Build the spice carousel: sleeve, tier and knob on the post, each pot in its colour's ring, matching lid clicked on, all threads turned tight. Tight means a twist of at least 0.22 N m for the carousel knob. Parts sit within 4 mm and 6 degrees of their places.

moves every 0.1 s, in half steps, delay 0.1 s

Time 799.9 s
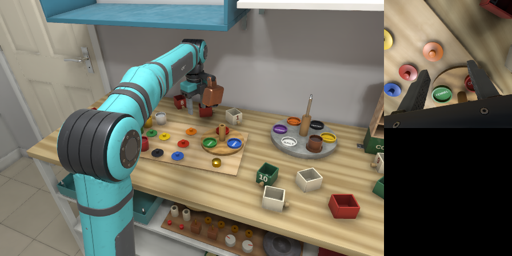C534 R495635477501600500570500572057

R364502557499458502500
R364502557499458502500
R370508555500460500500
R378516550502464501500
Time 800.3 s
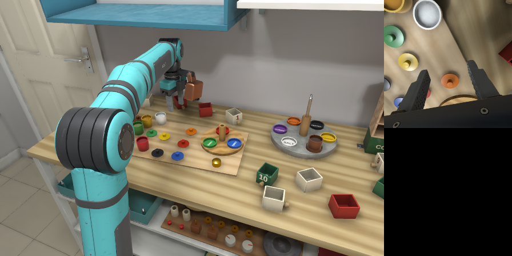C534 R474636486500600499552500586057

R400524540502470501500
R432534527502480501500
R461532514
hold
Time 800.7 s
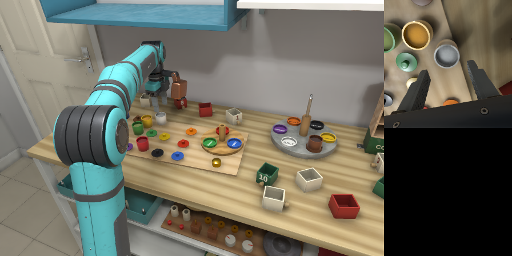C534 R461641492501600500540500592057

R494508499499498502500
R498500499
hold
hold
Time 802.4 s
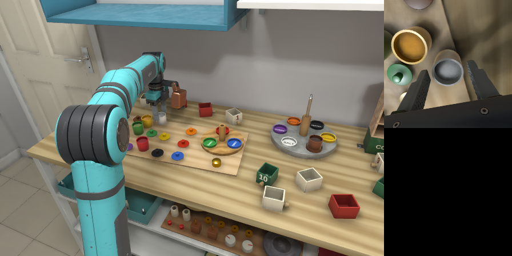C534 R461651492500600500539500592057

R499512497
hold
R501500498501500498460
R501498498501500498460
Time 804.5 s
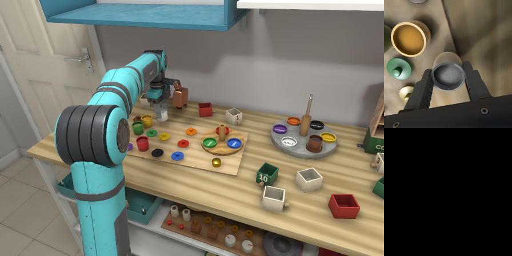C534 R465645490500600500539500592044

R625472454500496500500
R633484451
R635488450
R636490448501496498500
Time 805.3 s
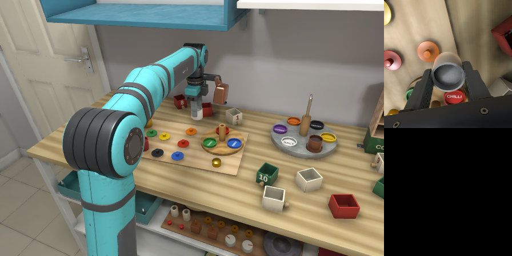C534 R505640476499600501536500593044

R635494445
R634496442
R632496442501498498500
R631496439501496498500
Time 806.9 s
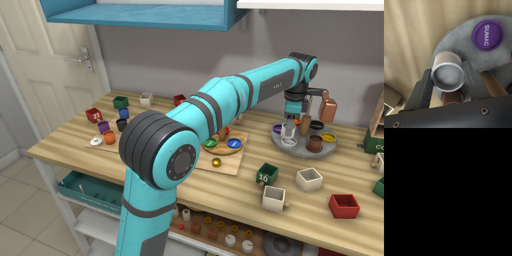C534 R582643442499600500530500595044

R502502494
hold
hold
hold
hold
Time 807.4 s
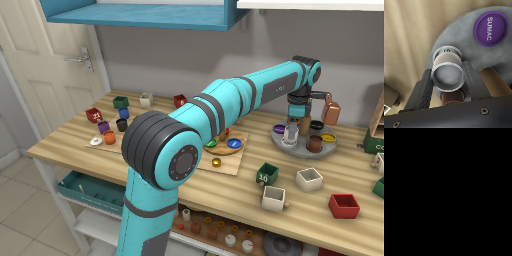C534 R583644441500600500530500595044

R496496498
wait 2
R496504500
R496512500500498500500
R496518500
R496520498
R496518498
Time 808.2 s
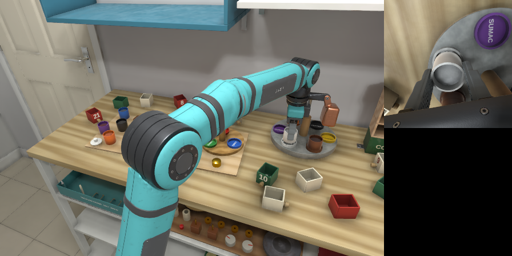C534 R582646441500600500529500596044

R497514497
R499510497
hold
R498500499
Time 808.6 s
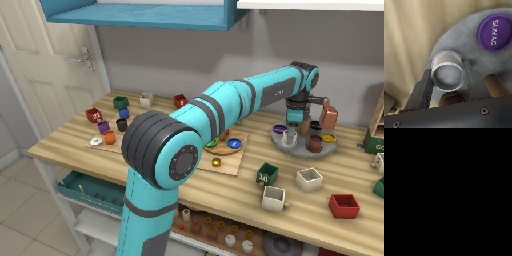C534 R582649441500600500529500596044

hold
hold
R498498499500500500510
hold
hold
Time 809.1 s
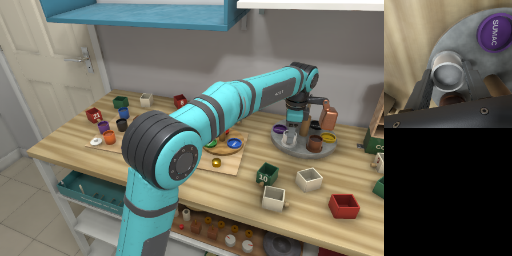C534 R582649441500600500529500596054

hold
R497488497
R494474498
R482454501
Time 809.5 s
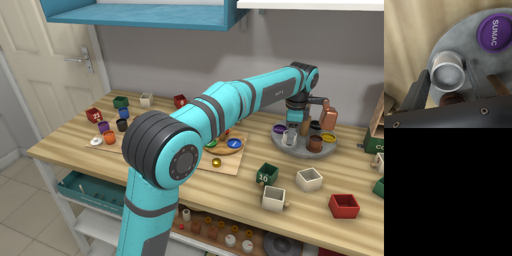C534 R582648441500600500529500596054

R462436507
R433434514
R402446521
R375466527
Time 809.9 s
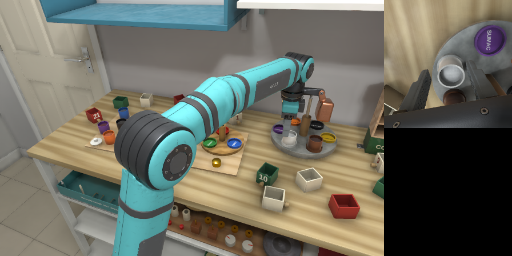C534 R574639443500600500529500596054

R363480530
R358486532
R358488532
R356488531502500501503
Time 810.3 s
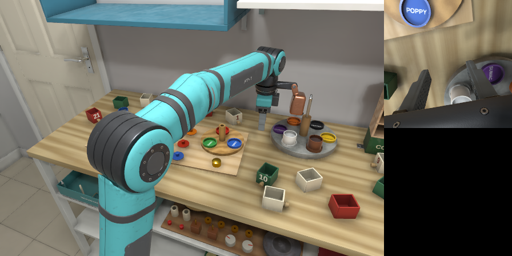C534 R552637448500600500529500596054

R356490531
R355490533
R355492533
R355494533
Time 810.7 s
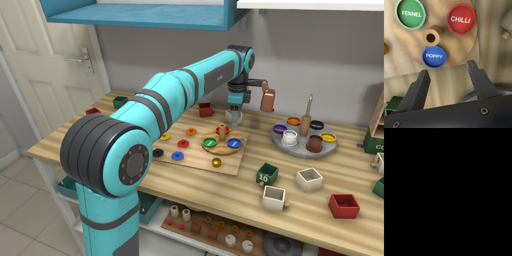C534 R530636454500600500529500596057

R355496533
R355496533
R356496536
R356498536
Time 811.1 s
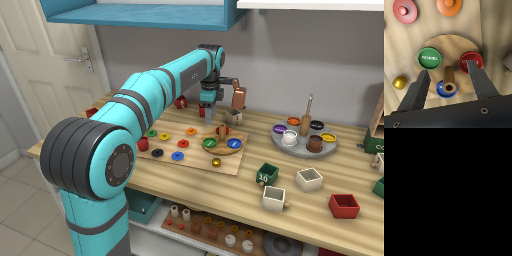C534 R508635459500600500529500596057

R356498536
R356500536
R356500536
R356500536
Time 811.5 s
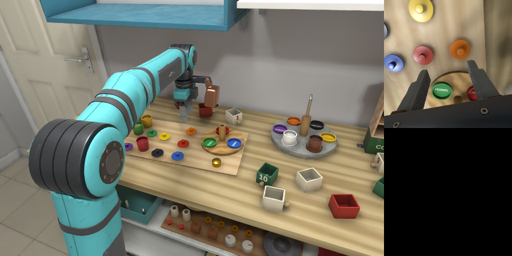C534 R485636465500600500529500596057

R356500536
R356500536
R358500537
R358502537
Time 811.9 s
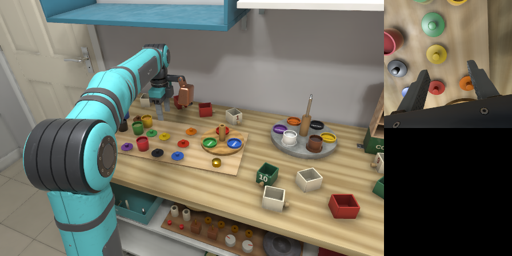C534 R463636471500600500529500596057

R358502537
R358502537
R358500537
R362504536
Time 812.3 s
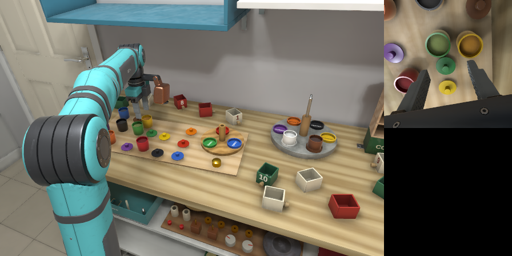C534 R440637477500600500529500596057

R369512535
R392522527
R425530518
R457528508
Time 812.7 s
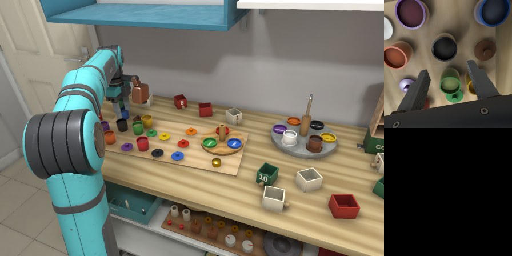C534 R422640482500600500529500596057

R481518503
R494508499
hold
hold
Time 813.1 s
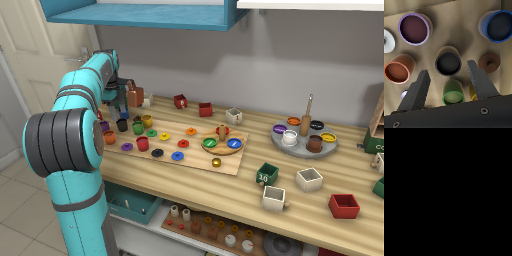C534 R420642483500600500529500596057

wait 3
R503498497
R505498498
hold
hold
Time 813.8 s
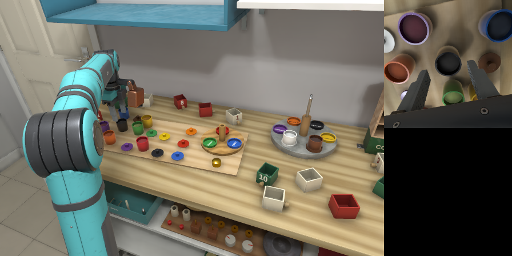C534 R420642483500600500529500596057

hold
R501508498
R501522498
R501540498
R501552498
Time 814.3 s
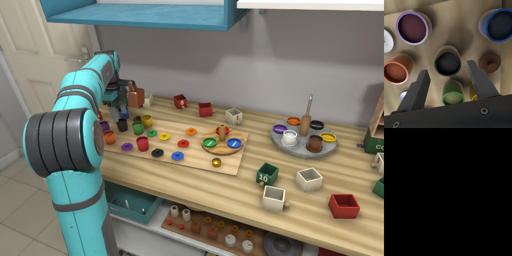C534 R420644483500600500529500596057

R502548496
R501538498
R501522498
hold
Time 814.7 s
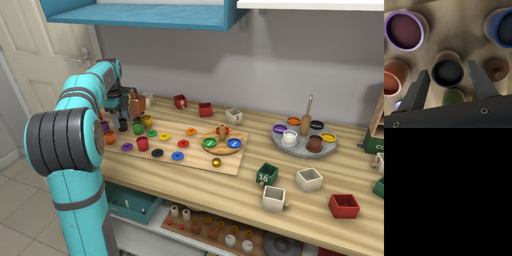C534 R420652483500600500529500596057

hold
R503498499500500500460
R503498499500500500460
R501498498500500500460
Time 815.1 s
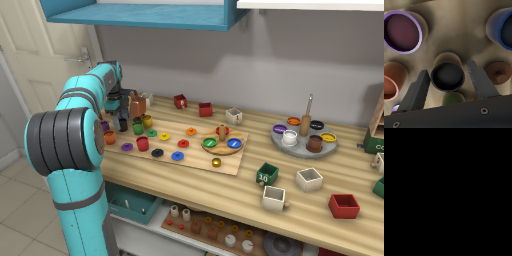C534 R420653483500600500529500596044

R501498498500500500490
R502498496500500500490
R502498496500500500490
hold
R501498498
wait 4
R503482499
R508464497
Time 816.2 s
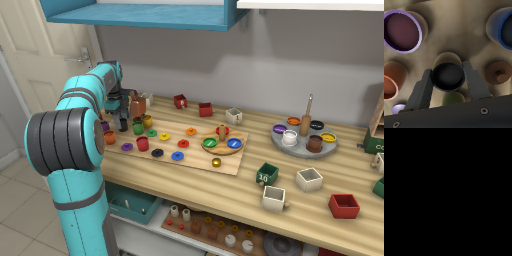C534 R420653483500600500529500596044

R524434495
R548414490
R581418485500498500500
R610434482
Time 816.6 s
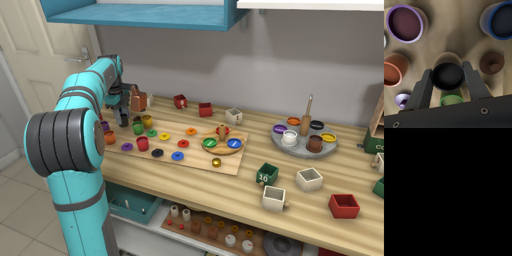C534 R424644482500600500529500596044

R631456478500496500500
R643470477
R646480476500496500500
R648482475501496498500
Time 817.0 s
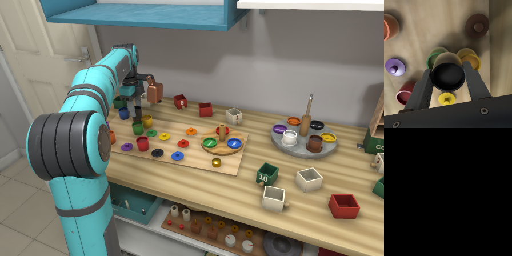C534 R444637479499600500527500596044

R648484475501496498500
R648486475499496497500
R648488475
R648490475499496497500
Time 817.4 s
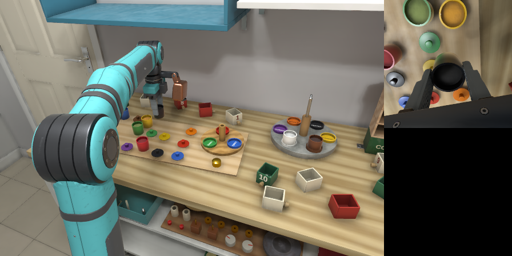C534 R468635476500600500525500597044

R648490475
R646490474500496500500
R647492472
R647496472500496500500
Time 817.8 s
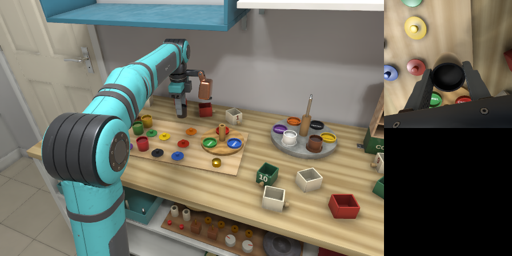C534 R491633472499600500523500597044

R645498471
R645502471501496498500
R644508469
R644514469
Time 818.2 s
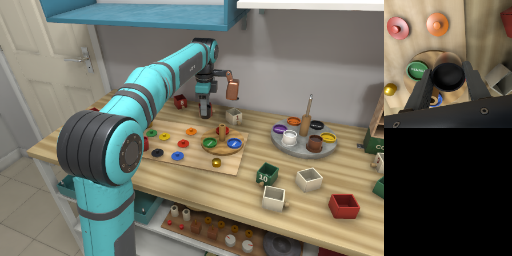C534 R514634468499600500521500598044

R645516478501498498500
R644518490
R640516513
R637514535
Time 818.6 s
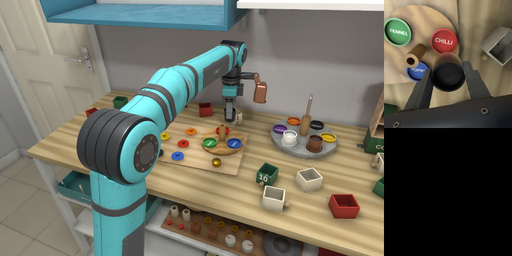C534 R537637465499600500520500598044

R630510558
R627508570
R627504568501502498500
R632502557501504498500
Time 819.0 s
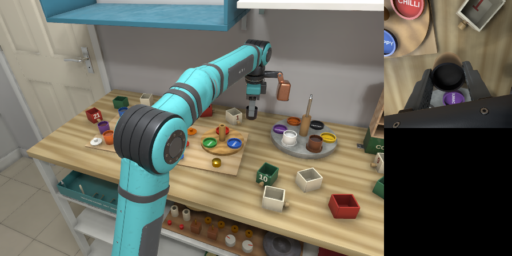C534 R558639474499600500520500598044

R637500535500506500500
R642500514500508500500
R643498492500508500500
R642498474501510498500
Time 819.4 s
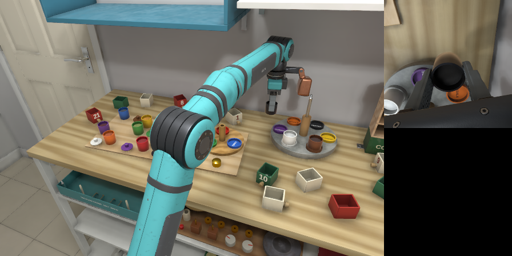C534 R580639480499600500523500597044

R641496461
R637498450501508498500
R628502440
R615508436
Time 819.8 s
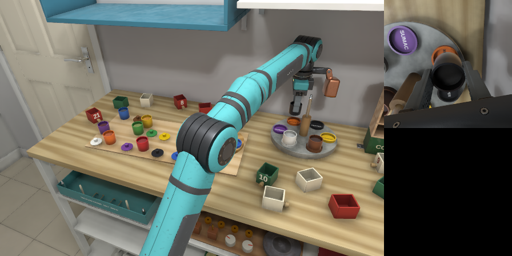C534 R602639475500600500528500596044

R586516448498502499500
R555522463
R528520480
R511512490500502500500
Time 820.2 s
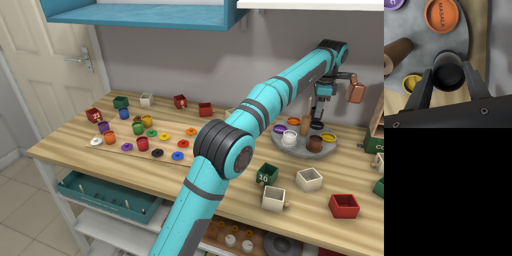C534 R616642467500600500529500596044

hold
hold
hold
hold
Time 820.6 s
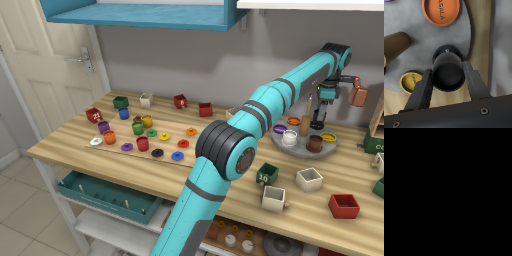C534 R617644466500600500530500595044

hold
hold
R494496499
hold
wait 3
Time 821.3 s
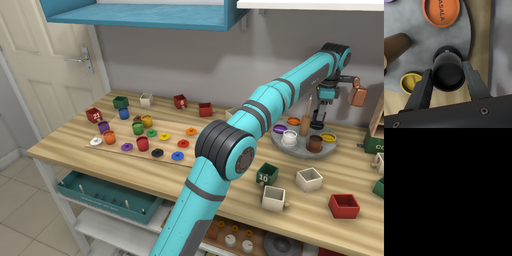C534 R616644466500600500530500595044

R499502497
R497510497
R497518497
R497520497
R499518497
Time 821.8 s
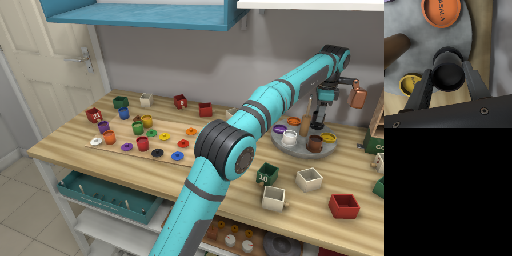C534 R616646466500600500530500595044

R498514499
R498510499
hold
hold
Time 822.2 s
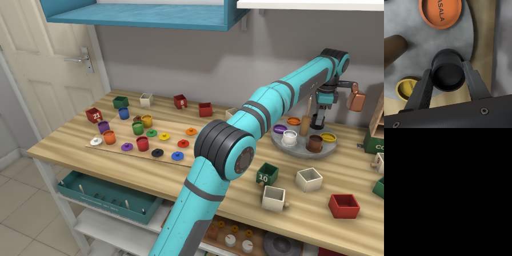C534 R616649466500600500530500595044

hold
R499496497500500500510
hold
hold
hold
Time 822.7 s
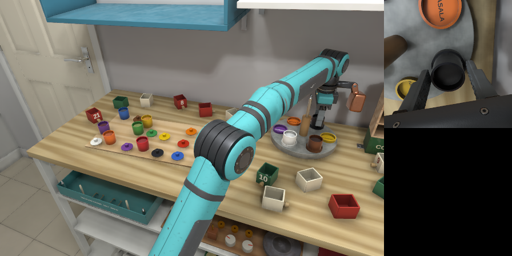C534 R616649466500600500530500595054

R496494498
R496480500
R492464503501498498500
R477448512501494498500
R457442525500490500500
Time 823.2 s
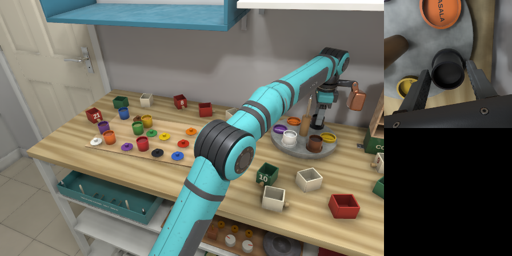C534 R616646467500600500529500596054

R424456539500484500500
R394478548500478500500
R369494541500472500500
R355500527500470500500
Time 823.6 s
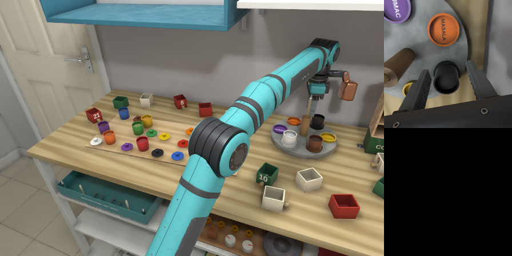C534 R604641473500600500521500598054

R350502509500468500500
R347502495500468500503
R349504482502468501500
R349502472502468501500
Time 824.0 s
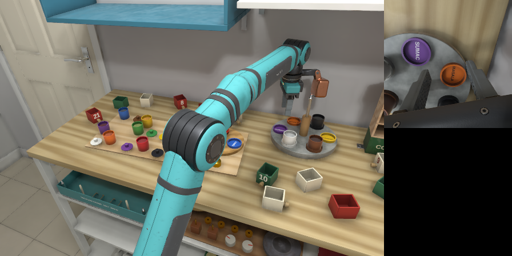C534 R581641475500600500503500600057

R350502463502470501500
R351500457500472500500
R352500460500472500500
R350500468500474500500
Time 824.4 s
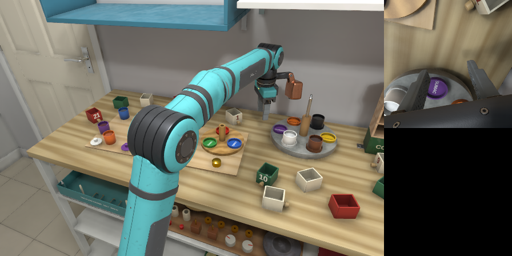C534 R558642470500600500487500599057

R350498485500474500500
R349498502500476500500
R350496520499476502500
R349496531499478502500
